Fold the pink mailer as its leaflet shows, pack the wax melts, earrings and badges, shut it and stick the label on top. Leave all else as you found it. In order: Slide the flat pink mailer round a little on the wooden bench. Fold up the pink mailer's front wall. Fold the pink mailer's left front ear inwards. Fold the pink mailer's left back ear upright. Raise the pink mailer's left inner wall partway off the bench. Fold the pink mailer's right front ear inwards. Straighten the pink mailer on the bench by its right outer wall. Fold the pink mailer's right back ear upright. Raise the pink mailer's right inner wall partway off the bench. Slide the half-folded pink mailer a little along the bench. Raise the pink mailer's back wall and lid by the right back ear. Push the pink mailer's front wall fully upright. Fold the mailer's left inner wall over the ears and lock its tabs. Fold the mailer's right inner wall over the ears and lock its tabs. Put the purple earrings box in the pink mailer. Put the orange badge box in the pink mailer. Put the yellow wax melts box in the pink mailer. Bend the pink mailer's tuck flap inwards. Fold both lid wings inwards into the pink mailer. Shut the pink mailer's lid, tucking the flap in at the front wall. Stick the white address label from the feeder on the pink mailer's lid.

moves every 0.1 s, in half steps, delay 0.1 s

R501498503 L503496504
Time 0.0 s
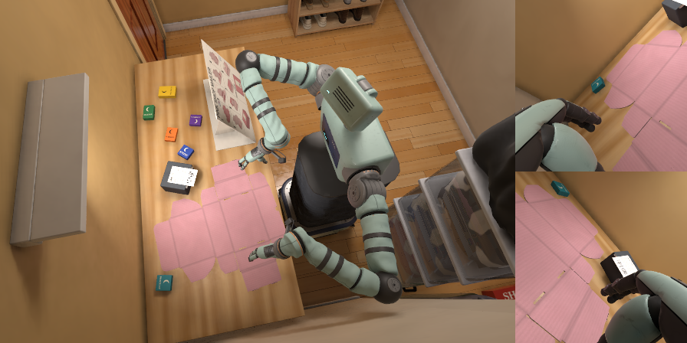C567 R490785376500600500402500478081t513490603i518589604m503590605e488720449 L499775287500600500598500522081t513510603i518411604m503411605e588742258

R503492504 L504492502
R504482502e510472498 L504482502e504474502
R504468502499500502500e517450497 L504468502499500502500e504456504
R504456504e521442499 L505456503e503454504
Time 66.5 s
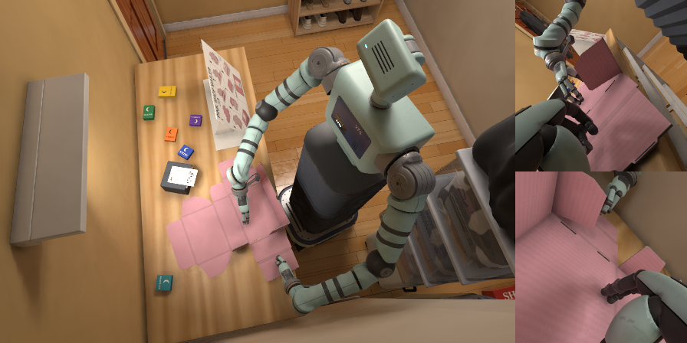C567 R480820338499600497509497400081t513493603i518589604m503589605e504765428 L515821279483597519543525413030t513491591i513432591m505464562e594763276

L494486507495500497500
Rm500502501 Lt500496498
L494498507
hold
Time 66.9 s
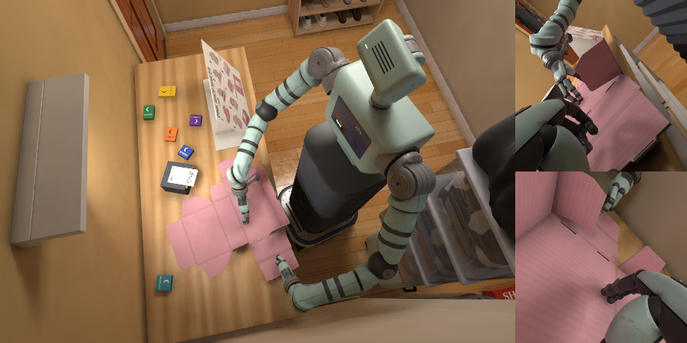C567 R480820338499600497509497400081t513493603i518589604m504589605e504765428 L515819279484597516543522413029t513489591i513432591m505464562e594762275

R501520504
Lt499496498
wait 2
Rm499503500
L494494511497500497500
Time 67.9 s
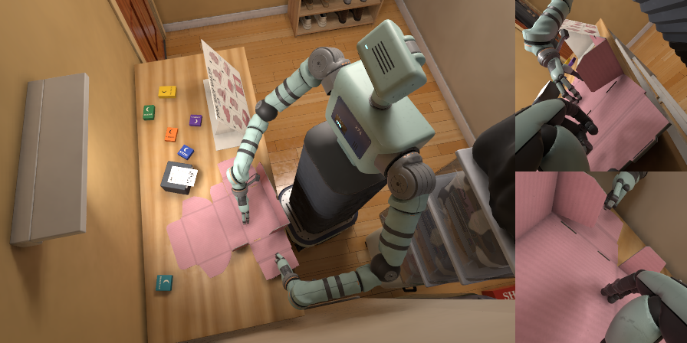C567 R480820338499600498509498400081t513493603i518589604m503590605e504764428 L515815281489599506545510411028t513489591i513432591m505464562e596760272

Rm500503501 L486476526484498490500
L486480528484500490500
L483482529484500490500
L483486531484500490500
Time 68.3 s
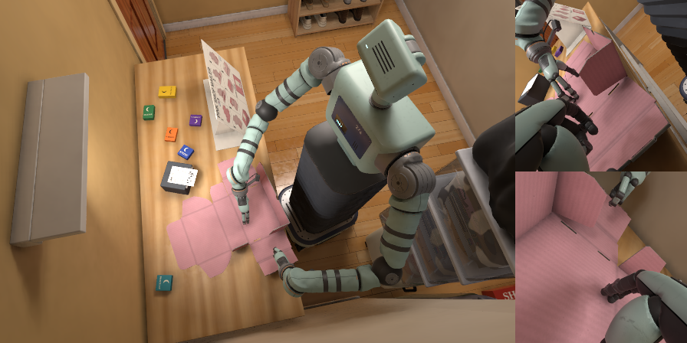C567 R480820338499600498509498400081t513493603i518589604m504590605e504764427 L513809285496600492546494412028t513488590i513432591m505464562e594756270

L483490529484500490500
L491492514498500498500
L500492490521500509500t499499499
Rm499502502 L511502470535502516500
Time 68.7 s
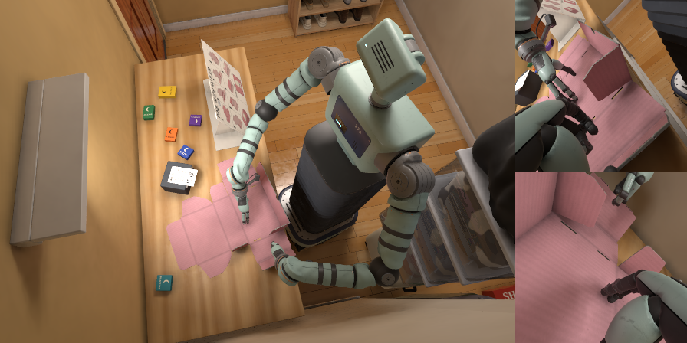C567 R479820338499600498509498400081t514494603i518589604m504590605e504764427 L512807287497600491546494412025t512486589i513432591m505464562e593755269

Rt503500500 L518518455542504522500t500503501
R502520502 L518536455540504521500t501503501
L514548464533502517500
L507546479526502514500
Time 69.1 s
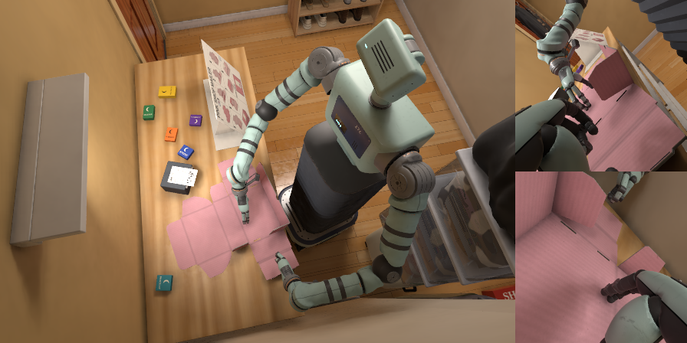C567 R480820338499600497509497400081t514494603i518589604m504590606e504765428 L516814279482596521543527414028t513488590i513432591m505464562e595760273

L502538492520502511500
Rm498502500 L495526505513500507500
L490512518
L488502526
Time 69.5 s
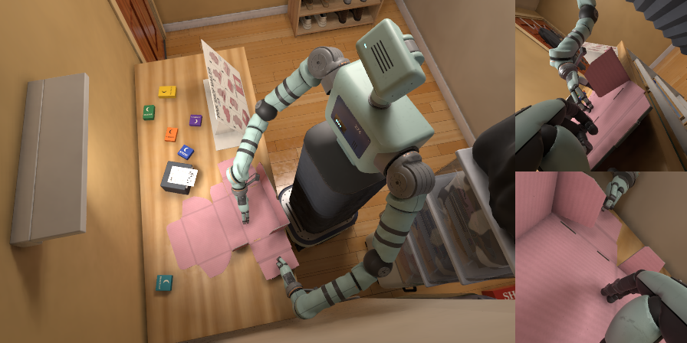C567 R480820338499600497509497400081t514494602i518589604m504590606e504765428 L515820279477592531540539417028t513489590i513432591m505464562e591763276

L488498528
L489490522501500496500
L491482512505500489500
L492468510505498487500
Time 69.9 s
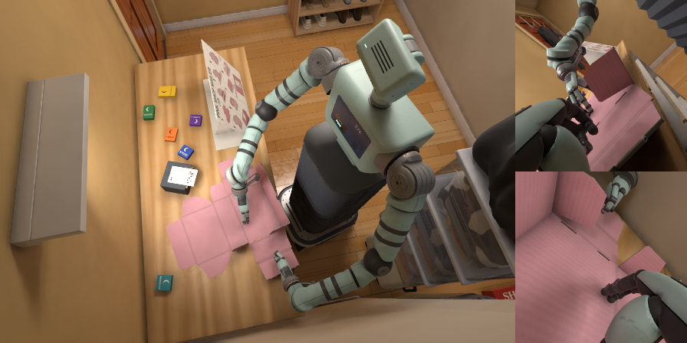C567 R480820338499600498509498400081t514494602i518589604m504590605e504764427 L513818285480593532542538417028t513489590i513432591m505464562e591764277

L489454512500492492500
Rm498502501 L488444516497488495500
L487438524497486497500
L481436531497486497500
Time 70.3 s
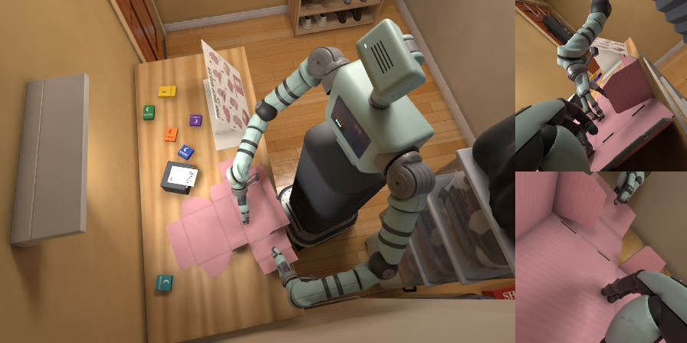C567 R480820338499600498509498400081t514494602i518589604m504590605e504764427 L511806289482594529550534420028t513489591i513432591m505464562e596761273

L477438538497484497500
L476444546495484497500
L472450551495486497500
L470458555497486497500
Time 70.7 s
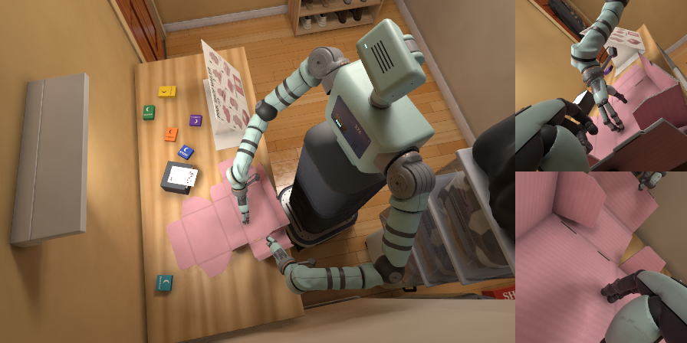C567 R480820338499600498509498400081t514494602i518589604m503590605e504764427 L506794298481596523560529426028t513489591i513432591m505464562e598758271

L471466557497484495500
L471474557497486495500t499500500
L472484555498488498500
Rm498501501 L474490552498488498500
